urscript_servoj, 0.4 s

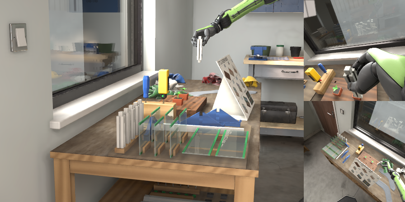R joints -30 78 58 12 153, 418 -715 324, 70 28 -66, 36 -93 -1, 20, tips 15 28 124, 24 62 125, 6 63 125, -10 43 55. Torso joints 919. Base. Camera 2316 462 451, -77 -61 -19, -62 78 0
servoj([-0.5285, 1.3652, 1.0048, 0.2122, 2.6717])
rq_move(203)
set_thumb([0.015, 0.028, 0.124])
set_index([0.024, 0.062, 0.125])
set_middle([0.006, 0.063, 0.125])
set_ring([-0.010, 0.043, 0.055])
set_torso([0.919])
set_base([0.000, 0.000, 0.0000])

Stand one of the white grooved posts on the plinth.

servoj([-0.5341, 1.3721, 1.0061, 0.2133, 2.6799])
rq_move(242)
set_thumb([0.015, 0.037, 0.122])
set_index([0.023, 0.057, 0.124])
set_middle([0.006, 0.060, 0.123])
set_ring([-0.010, 0.042, 0.056])
set_torso([0.876])
set_base([0.000, 0.000, 0.0005])
